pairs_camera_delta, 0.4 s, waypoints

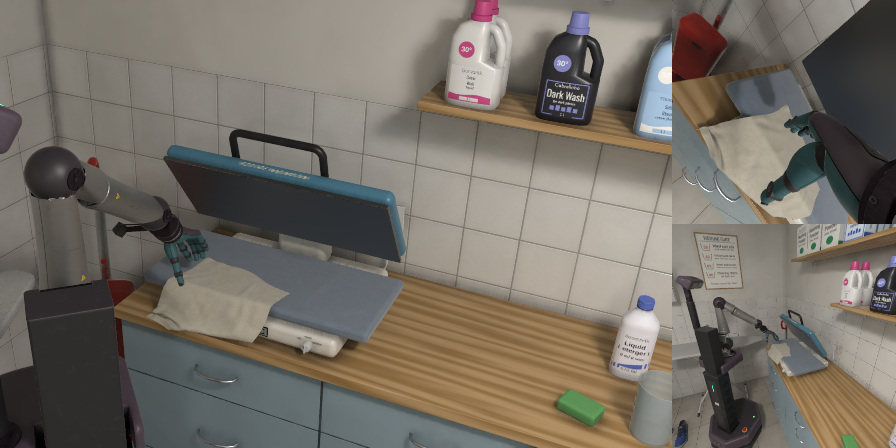R -365 109 1900, 21 88 43, 7 -45 89, 96, tips 15 -12 123, 21 106 124, 4 106 125, -12 107 121, -28 104 102. Camera 1134, 5 -89 -45

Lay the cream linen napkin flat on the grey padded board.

position x=+65 y=-5 z=+21 rotation rx=+4.4 ry=-17.9 rz=-24.8 thumb thumb_x=+0 thumb_y=-1 thumb_z=+0 index index_x=+0 index_y=+0 index_z=+0 middle middle_x=-1 middle_y=+0 middle_z=+0 ring ring_x=+0 ring_y=+0 ring_z=+0 little little_x=+0 little_y=+0 little_z=+0
